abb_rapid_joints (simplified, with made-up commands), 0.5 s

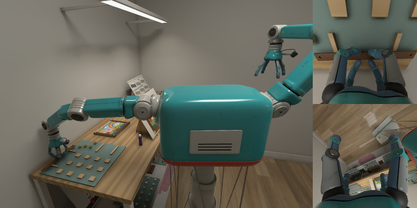R joints 18 146 1 107 -31 93 105, 279 -395 465, 0 0 -100, 0 100 0, 126, tips 0 -73 123, 72 0 123, 0 72 123, -72 0 123. L joints 2 92 -57 39 -41 61 146, 132 840 31, -1 0 -100, -86 -52 1, 27, tips 0 20 122, 21 0 122, 0 -21 122, -20 0 122. Torso joints 521. Base. Camera -673 179 654, 93 6 -35, 5 -100 -4
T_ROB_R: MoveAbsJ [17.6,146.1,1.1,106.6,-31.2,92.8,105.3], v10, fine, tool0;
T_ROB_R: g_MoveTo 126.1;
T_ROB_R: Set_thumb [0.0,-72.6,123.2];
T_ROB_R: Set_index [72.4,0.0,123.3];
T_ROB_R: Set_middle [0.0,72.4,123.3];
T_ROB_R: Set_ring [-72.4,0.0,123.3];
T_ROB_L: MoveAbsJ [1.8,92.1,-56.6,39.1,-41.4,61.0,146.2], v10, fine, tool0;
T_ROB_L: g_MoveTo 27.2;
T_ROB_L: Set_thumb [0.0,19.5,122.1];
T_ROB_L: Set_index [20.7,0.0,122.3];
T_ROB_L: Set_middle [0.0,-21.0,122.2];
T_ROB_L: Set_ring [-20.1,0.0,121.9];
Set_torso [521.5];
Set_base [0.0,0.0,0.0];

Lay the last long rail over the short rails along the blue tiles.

T_ROB_R: MoveAbsJ [17.7,146.0,1.0,106.6,-31.2,92.8,105.2], v10, fine, tool0;
T_ROB_R: Set_index [72.3,0.0,123.3];
T_ROB_R: Set_ring [-72.3,0.0,123.3];
T_ROB_L: MoveAbsJ [0.0,96.5,-56.1,43.5,-39.5,61.2,147.3], v50, fine, tool0;
T_ROB_L: g_MoveTo 12.3;
T_ROB_L: Set_thumb [0.0,16.5,121.1];
T_ROB_L: Set_index [15.7,0.0,120.3];
T_ROB_L: Set_middle [0.0,-15.6,120.4];
T_ROB_L: Set_ring [-15.1,0.0,119.9];
Set_base [-0.2,0.0,0.0];
